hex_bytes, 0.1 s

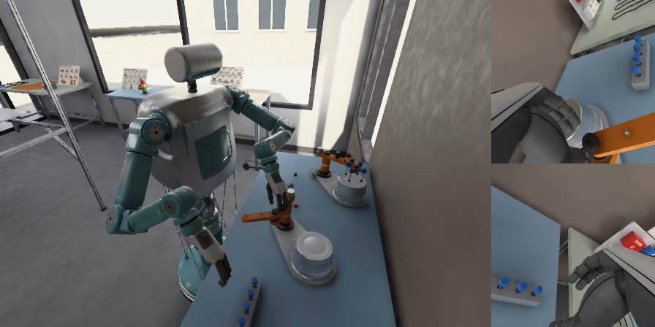R -100 599 408, 0 100 0, 70 0 -72, 59, tips 15 10 124, 21 84 125, 4 84 126. L 99 628 700, 0 100 0, -49 0 87, 34, tips 16 -22 124, 21 -71 125, 4 -71 125. Base. Camera 852, -1 53 85, 100 3 0

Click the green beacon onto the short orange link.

8008007DA8008008006258008008008008008008008008008018007D8800800800A42800800800800800800800800800800800800
